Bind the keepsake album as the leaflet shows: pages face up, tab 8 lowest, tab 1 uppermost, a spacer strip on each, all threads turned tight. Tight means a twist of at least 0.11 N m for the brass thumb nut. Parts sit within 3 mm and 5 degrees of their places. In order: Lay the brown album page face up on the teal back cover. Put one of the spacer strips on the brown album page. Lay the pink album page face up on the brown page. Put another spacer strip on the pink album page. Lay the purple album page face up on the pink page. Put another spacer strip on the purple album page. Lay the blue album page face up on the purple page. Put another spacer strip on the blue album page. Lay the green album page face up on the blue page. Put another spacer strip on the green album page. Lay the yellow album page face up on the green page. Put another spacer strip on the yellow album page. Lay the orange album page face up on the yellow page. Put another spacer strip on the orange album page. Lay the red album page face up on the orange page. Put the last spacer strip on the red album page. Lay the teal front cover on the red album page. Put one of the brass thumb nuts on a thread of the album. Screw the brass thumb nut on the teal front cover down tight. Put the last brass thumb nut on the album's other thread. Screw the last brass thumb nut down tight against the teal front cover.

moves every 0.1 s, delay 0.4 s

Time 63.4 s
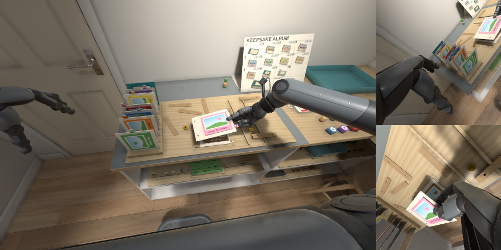C552 R545619349404524486522597511000t517540623i524556624m506555624r486543556e623557273 L417570301500600500480500402096t517513622i529394623m506393625r482393621e399516191 E492552

hold
R500501499
R500502499t503525489i499486494
R500502500
R500503500501501500500
R500504500
R500505500
R500505500
R500505500
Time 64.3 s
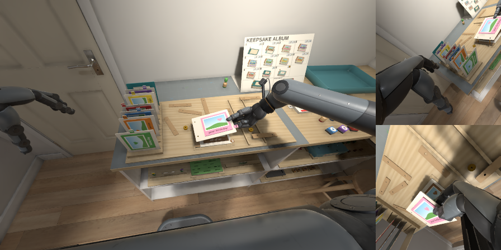C552 R545620349404524486522597511000t517540623i524556624m506555624r486543556e623557272 L417570301500600500480500402096t517513622i529394623m506393625r482393621e399516191 E492552

R500505500
R500505500
R500503500
R500502500
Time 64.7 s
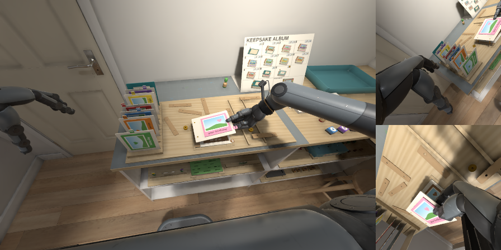C552 R545622349404524487522597512000t517540623i524556624m506555624r486543556e623558273 L417570301500600500480500402096t517513622i529394623m506393625r482393621e399516191 E492552

hold
hold
hold
hold
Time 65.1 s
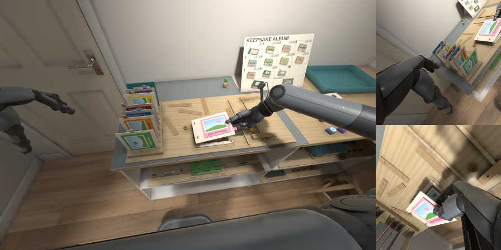C552 R545624349404524487522597512000t517540623i524556624m506555624r486543556e623559273 L417570301500600500480500402096t517513622i529394623m506393625r482393621e399516191 E492552

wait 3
R500501500
R500503500
R500506500
R500508500500500499500
R500510500
R499510500500500499500
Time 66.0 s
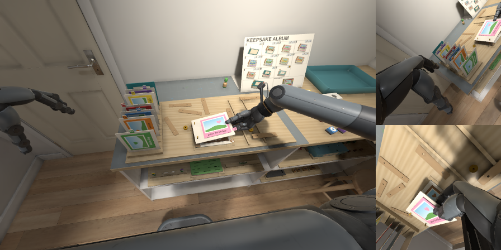C552 R545624349404524487522597512000t517540623i524556624m506555624r486543556e623560273 L417570301500600500480500402096t517513622i529394623m506393625r482393621e399516191 E492552

R499508499500500499500
R500505500500500499500
R500503500
hold
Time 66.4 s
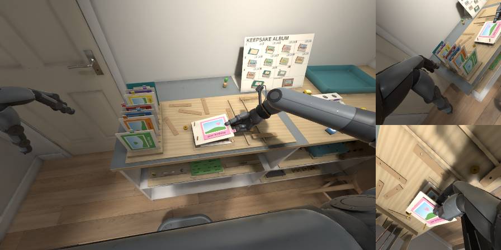C552 R545628349404525487523597512000t517540623i524556624m506555624r486543556e623561273 L417570301500600500480500402096t517513622i529394623m506393625r482393621e399516191 E492552

hold
hold
Rt501513496i499493498m500493497
Rt500501500i500499500m500499500
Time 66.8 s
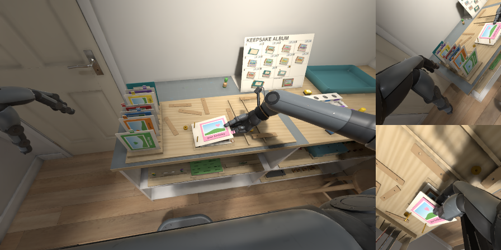C552 R545630349404526487524596512000t517540623i524556624m506555624r486543556e623563274 L417570301500600500480500402096t517513622i529394623m506393625r482393621e399516191 E492552

Rt500499500i500501500m500501500
Rt500499500i500502500m500502500
Rt500499499i500502499m500502499
Rt500498499i500503499m500503499
Rt500494500i500505500m500505500r500498504
Rr500497506
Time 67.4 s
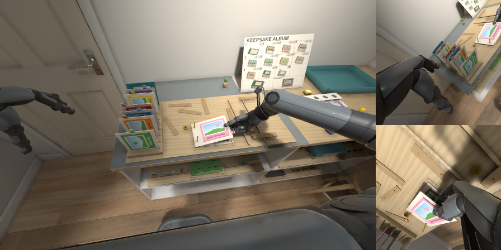C552 R545630349404526487524596512003t517538624i524557625m506556624r486543556e623563274 L417570301500600500480500402096t517513622i529394623m506393625r482393621e399516191 E492552

Rr500498507
Rr500499506
R500500500500500498500r500500505
R501500500500500496500
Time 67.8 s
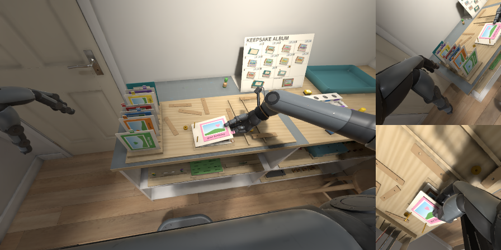C552 R545630349404526487524596512010t517534623i525562624m506561624r487542558e623563274 L417570301500600500480500402096t517513622i529394623m506393625r482393621e399516191 E492552

R501500500499501492500
R501501500499501488500
R502501500499501485500
R503501500498501483500
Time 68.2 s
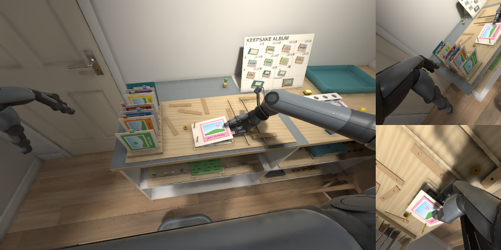C552 R545630349405528487526596512015t517532623i525563625m506562624r487540566e622563274 L417570301500600500480500402096t517513622i529394623m506393625r482393621e399516191 E492552

R505501501499501484500i500499500
R509500502500501486500
R512499501500501487500
R515498501501500489500
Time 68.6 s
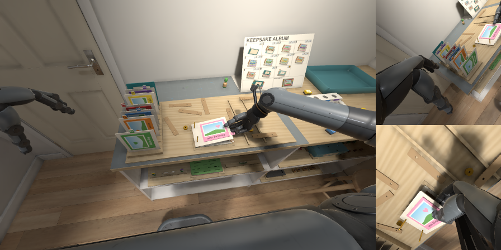C552 R546631349411545488544589510015t517532624i525563625m506562624r487540566e622561276 L417570301500600500480500402096t517513622i529394623m506393625r482393621e399516191 E492552

R515493502501500489500
R513486502502500487500
R511481504503498485500
R510480509503494484500
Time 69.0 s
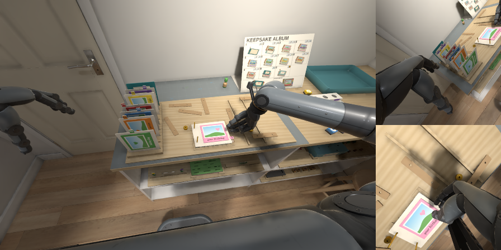C552 R551632350422562489561578509014t517532624i525563625m506562624r487540566e621559278 L417570301500600500480500402096t517513622i529394623m506393625r482393621e399516191 E492552

R510481517505488484500
R512484526506481485500
R515488533507477486500
R517491536507474488500e492501514
